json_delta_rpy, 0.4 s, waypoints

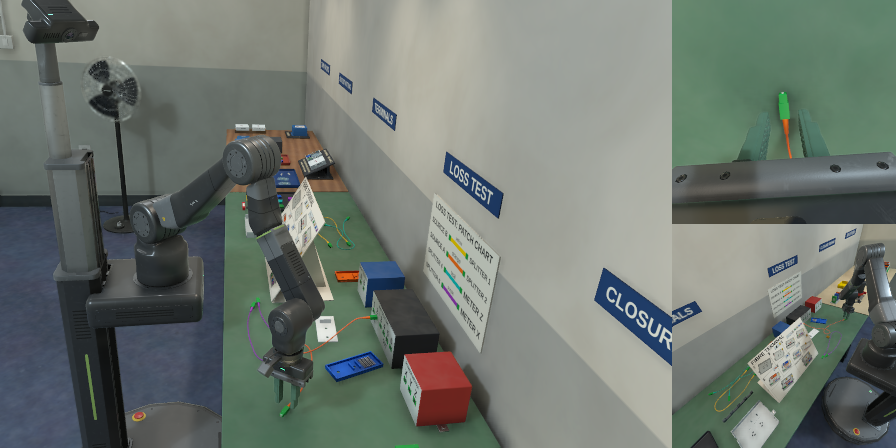R 369 -441 35, 0 0 -100, -80 61 0, 30. Base. Camera 222 -1448 923, 21 90 -39, 98 -21 6

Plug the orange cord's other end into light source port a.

{"arm": {"position": {"x": -0.6, "y": 1.6, "z": -21.7}, "rotation": {"roll": -0.1, "pitch": -0.1, "yaw": 0.0}, "grip": 0.20}, "base": {"forward": 0.2, "left": 0.0, "turn_left": 0.0}}
